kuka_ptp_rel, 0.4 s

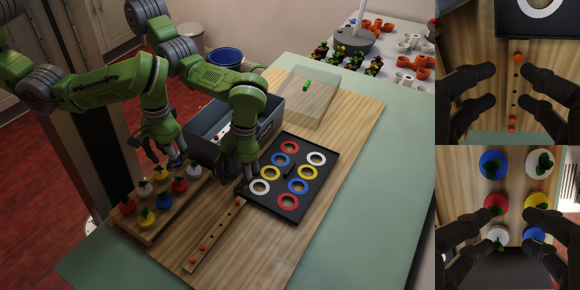R joints -18 -38 90 62 118 151 -45, 412 -93 168, 0 1 -100, -100 0 0, 29, tips 18 -22 146, 18 23 146, -18 23 146, -18 -23 147. L joints -18 18 37 50 146 127 -24, 567 -17 107, -1 -20 -98, 100 0 -1, 23, tips 18 20 147, 18 -19 146, -18 -20 146, -18 19 146. Torso joints 801. Base. Camera 857 -465 774, -43 56 -71, 82 58 -3

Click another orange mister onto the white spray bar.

R: PTP_REL {A1 0.22, A2 -0.35, A3 0.21, A4 0.21, A5 -0.05, A6 0.07, A7 -0.28}
R: GRIP(29.1)
L: PTP_REL {A1 -1.83, A2 7.15, A3 -10.53, A4 -5.41, A5 7.12, A6 -13.48, A7 7.49}
L: GRIP(23.2)
